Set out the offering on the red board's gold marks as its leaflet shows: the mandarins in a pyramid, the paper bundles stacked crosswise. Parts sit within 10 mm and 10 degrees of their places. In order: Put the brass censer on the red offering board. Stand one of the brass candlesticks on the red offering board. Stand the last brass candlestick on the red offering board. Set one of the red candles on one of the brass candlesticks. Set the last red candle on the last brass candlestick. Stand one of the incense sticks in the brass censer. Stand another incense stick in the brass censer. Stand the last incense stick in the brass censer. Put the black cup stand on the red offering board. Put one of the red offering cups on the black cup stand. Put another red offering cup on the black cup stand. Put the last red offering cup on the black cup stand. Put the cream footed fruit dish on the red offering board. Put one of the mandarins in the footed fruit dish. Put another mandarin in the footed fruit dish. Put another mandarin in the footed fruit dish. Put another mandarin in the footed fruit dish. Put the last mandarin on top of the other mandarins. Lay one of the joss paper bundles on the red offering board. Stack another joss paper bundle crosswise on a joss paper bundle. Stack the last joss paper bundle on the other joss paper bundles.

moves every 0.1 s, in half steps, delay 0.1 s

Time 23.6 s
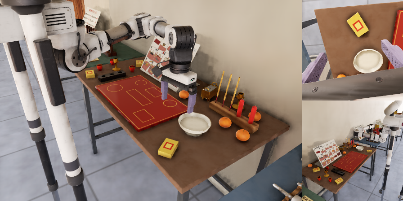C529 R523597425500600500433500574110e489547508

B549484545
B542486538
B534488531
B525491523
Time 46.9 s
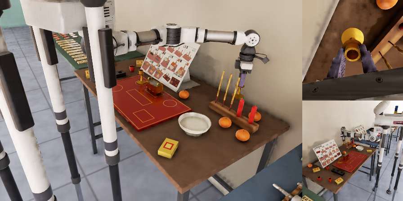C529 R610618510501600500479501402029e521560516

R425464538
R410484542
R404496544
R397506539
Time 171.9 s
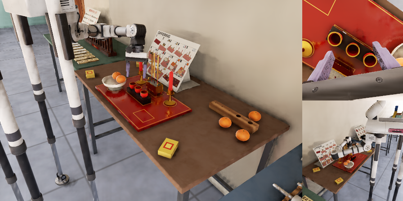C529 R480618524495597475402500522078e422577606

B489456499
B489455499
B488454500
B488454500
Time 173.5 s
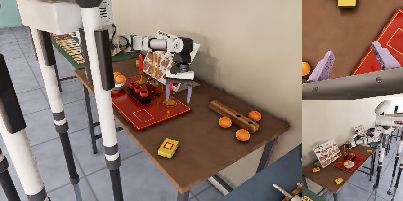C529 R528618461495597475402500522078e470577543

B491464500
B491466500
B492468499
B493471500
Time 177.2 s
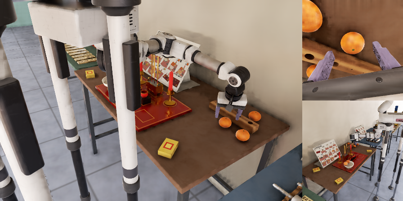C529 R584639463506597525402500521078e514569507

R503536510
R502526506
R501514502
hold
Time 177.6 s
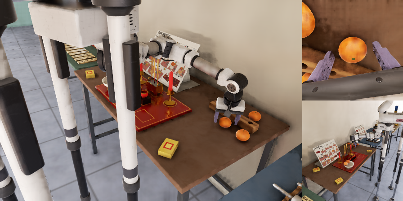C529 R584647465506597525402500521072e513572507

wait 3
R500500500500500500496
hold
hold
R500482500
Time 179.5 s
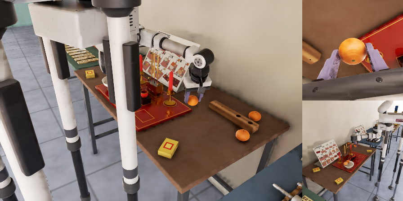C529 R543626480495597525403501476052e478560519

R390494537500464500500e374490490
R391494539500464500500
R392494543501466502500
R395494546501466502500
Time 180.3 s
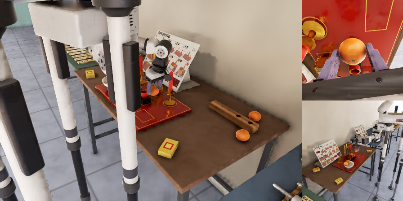C529 R498624499483597519427501432052e424552507

R407494568501466502500
R410494571501466502500
R414494572500466500500
R417494575500466500500
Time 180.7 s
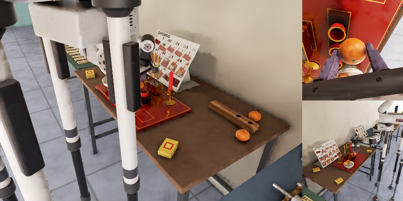C529 R479623514478597514446500416052e406550493

R418494577500466500500e468498461
R418494579501466502500e478502473
R418494579501466502500e481502478
R418494579502466501500
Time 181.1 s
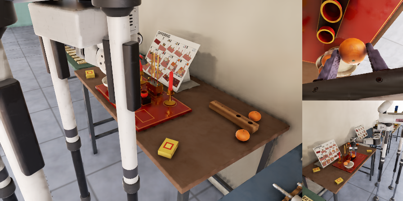C529 R462622531476597508468500405052e399549484

R418496579502466499500
R420500579502466499500
R422506576501468502500
R430514570501474502500
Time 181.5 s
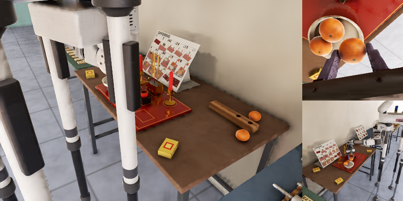C529 R445621547475597502493500400052e397549483

R442524560501482502500
R463534537502490499500
R484538517
R497526505
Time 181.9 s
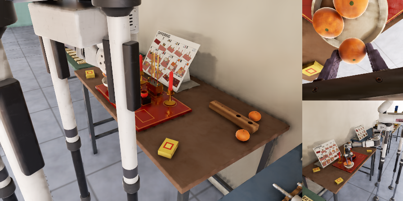C529 R434627558475597499505500400052e399552485

hold
hold
hold
R500510500
R500522500
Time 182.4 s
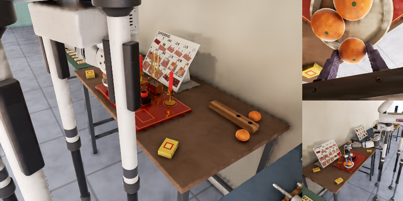C529 R434629558475597499505500400052e399554486

R500526500e501520502
R500520500500500500511
R500512500
R500508500
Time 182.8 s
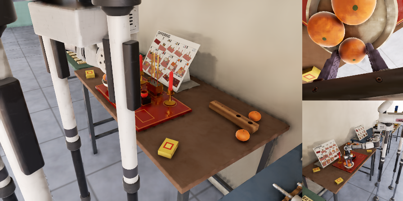C529 R434634558475597499505500400052e399557486

hold
hold
hold
hold
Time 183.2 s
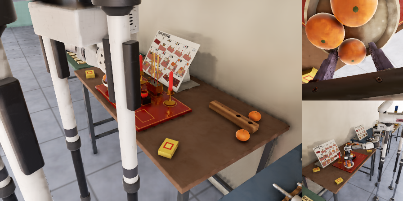C529 R434635558475597499505500400063e400558486

hold
hold
hold
hold
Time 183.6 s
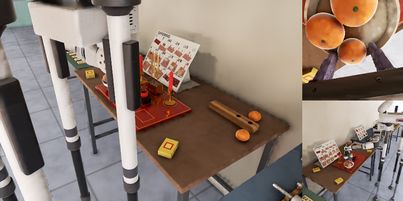C529 R434635558475597499505500400063e400558486

R506480500
R512460499
R521446494
R532444483500500500515
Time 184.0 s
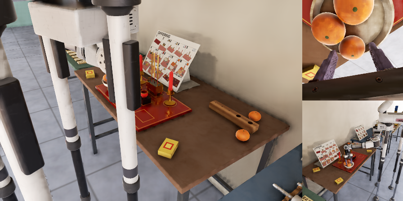C529 R436629558475597499505501400063e400555486

R552454463500502500500
R568472439499502498500
R577488426499504496500e496500495
R580496421499504496500
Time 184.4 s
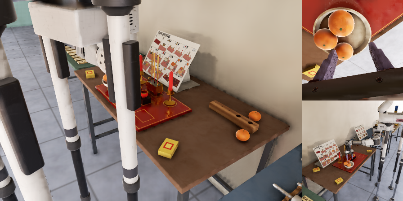C529 R447621548475597500503501400069e399550486

R581502419499504496500
R579504420499504496500
R579506420498504494500
R579506420498504494500
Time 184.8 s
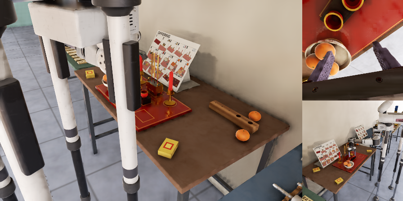C529 R464621531478597501500501400078e400550486

R579506420498504494500e519516524
R579506420499504496500e523520531
R579506420499504496500
R580504421499504496500
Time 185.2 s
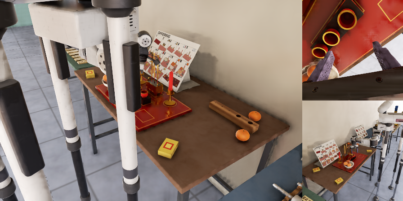C529 R480623514481598501497501400078e404553491

R580506421498504494500
R582506423498504494500
R585506426501504496500e578522561
R589506431501504496500e594528561
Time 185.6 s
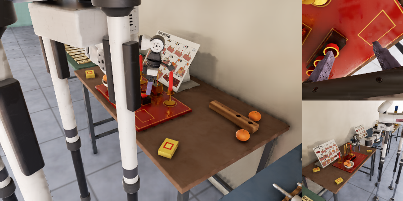C529 R497624498484599501494500400078e415556501

R593506440498504494500
R599506447498504494500
R603506454499504496500
R606504464499504496500
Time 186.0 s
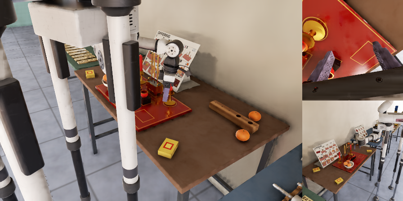C529 R517625485487599502491501400078e437561513

R609504473498504494500
R611506481500504494500e616522515
R611506489500504494500e610520506
R613506495499504496500
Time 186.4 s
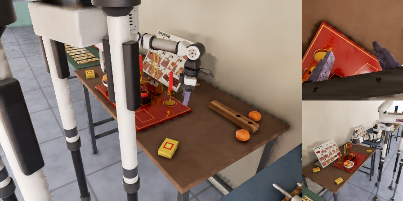C529 R540626480490599502489500401078e463564519

R612506498499504496500
R612506500500504494500
R613504502500504494500
R613504502500506494500
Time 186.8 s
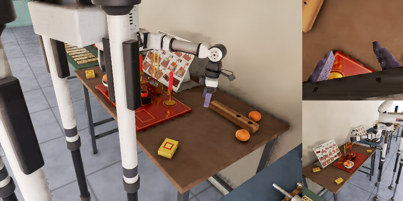C529 R564627479493600501486500401078e485566518

R613506502
R613506503500504494500
R613506503498504494500
R613506503498504494500
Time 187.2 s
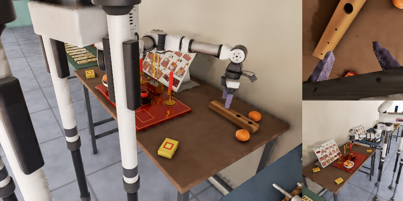C529 R588628478496600501483500401078e504566512

R613508502500504494500
R611512502500506494500
R607522503
R597530504501502496500
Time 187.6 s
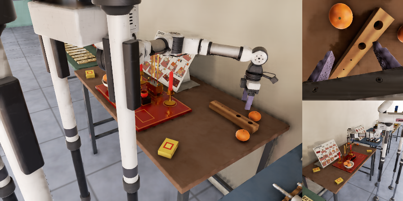C529 R611630478499600499480499402078e523566502

R566534504
R535534505
R512522505
R503508503
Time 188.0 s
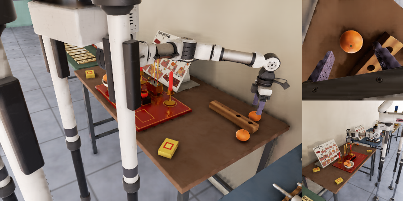C529 R623637478500600500479499402078e534569491

hold
hold
hold
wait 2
R501500502
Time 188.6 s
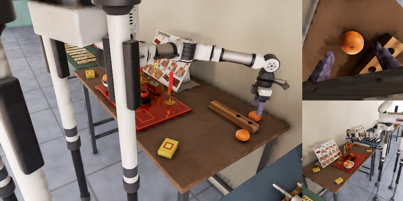C529 R623638478500600500479500402078e534570491

hold
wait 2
R498510501
R498524501
R500536500
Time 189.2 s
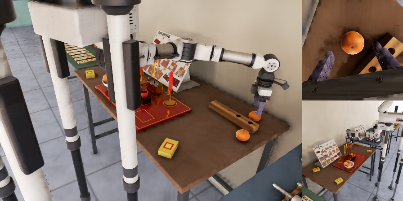C529 R623638478500600500479500402078e534570491

R502542499500502500471
R500536500
R500526500
R500512500
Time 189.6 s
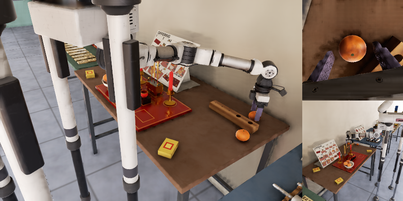C529 R623646479500600500478500402078e535574490

hold
hold
hold
hold
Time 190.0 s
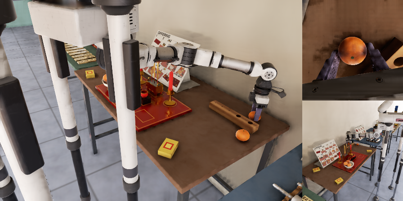C529 R623648479500600500478500402054e535574489

hold
R500484500
R496464501e493490510
R477444508
R453434517
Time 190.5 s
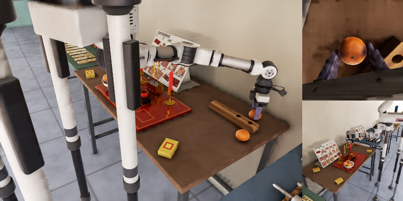C529 R623644479500600500478500402053e534573490

R432432525
R417436530
R409442532
R405446533
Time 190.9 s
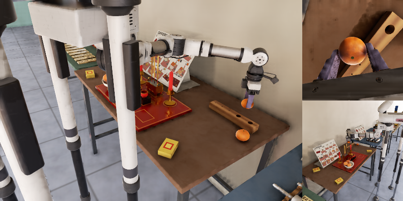C529 R610631483501600500478501402053e522567502

R404450535
R404452535
R403452533
R403452533e406486528
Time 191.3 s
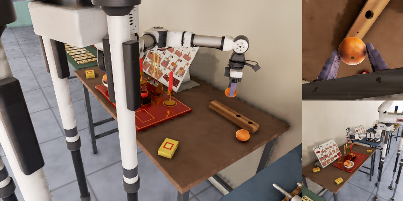C529 R591620491501600500478501402053e503562513

R404450535e405484525
R404452535
R404452535
R404450535
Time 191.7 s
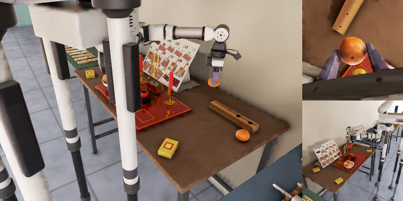C529 R570610498501600500478501402053e483558519

R403454533
R402454536
R402458536
R400460536e395464480
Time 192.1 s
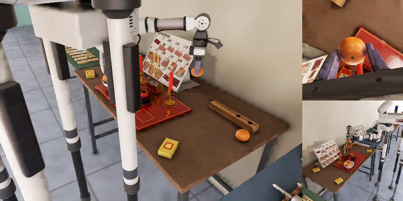C529 R550600505501600501478501402053e462554519

R400462536e399456472
R400464536
R400470536
R398472537e405466452
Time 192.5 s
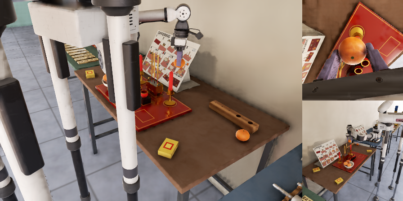C529 R530592513501600501478501402053e440547514

R398474537e406464446
R398474535
R398478537
R397482539e426474436
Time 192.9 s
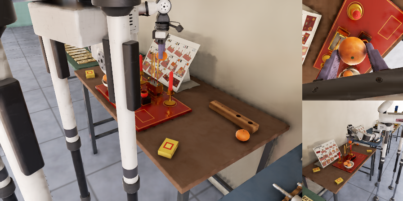C529 R508587521501600501478501402053e421543504

R396482538e431468432
R396480536
R396480538e448486440
R397484539e455472438
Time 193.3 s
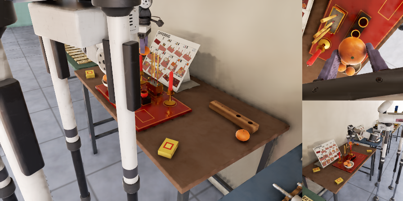C529 R486583529500600500478501402053e406539491

R396486538e461482444
R396490536
R400506536
R404524535
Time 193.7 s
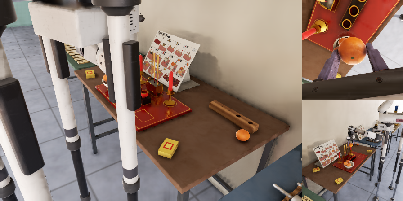C529 R465580537500600500478501402053e397537479

R415546530
R428566526
R450588520
R466600514
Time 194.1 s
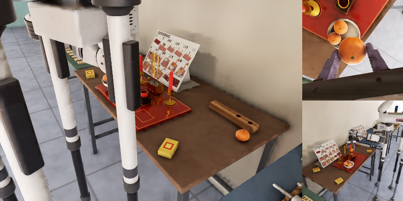C529 R447589544500600500478500402053e392543474

R483608507
R492608502
R498608499
R500600500
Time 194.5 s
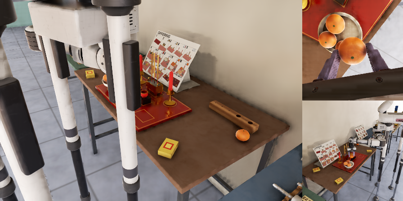C529 R442611546500600500478500402053e390554472

R502578499
R500552500
R500526500
R500508500
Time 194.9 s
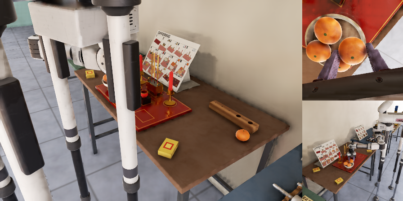C529 R442628546500600500478500402053e390562472

hold
hold
R500510500
R500520500
R502524499
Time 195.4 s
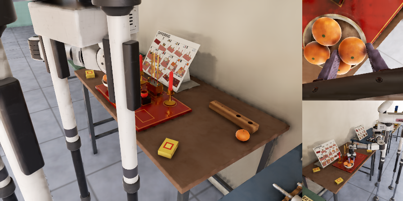C529 R442630546500600501478501402053e390563472

R502522499500500500510
R500514500
R500506500
R500502500
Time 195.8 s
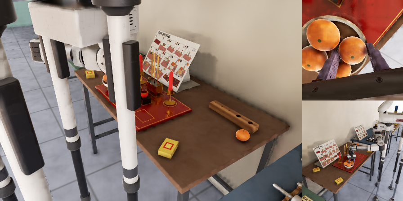C529 R442634546500600500478500402062e391565473

hold
hold
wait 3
R500480500
R500458500
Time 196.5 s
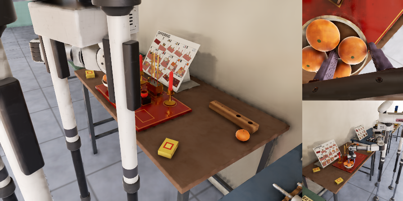C529 R442635546500600500478500402063e391566473

R505432496e498476499
R512418492500502500515e498470499
R529418479500506500500e498460501
R549426467500508500500
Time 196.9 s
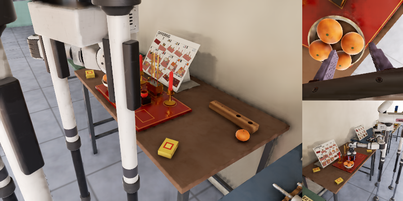C529 R443622545500600501478501402063e390560472

R569438456500510500500
R580452446498512501500
R588468442498514499500
R591476441499514498500
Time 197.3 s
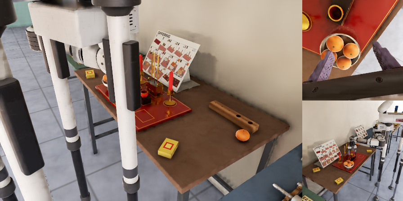C529 R456609537499600501471501404078e391553474

R593484439500514500500
R593486439500512500500
R593488439498512499500
R593488439498514499500
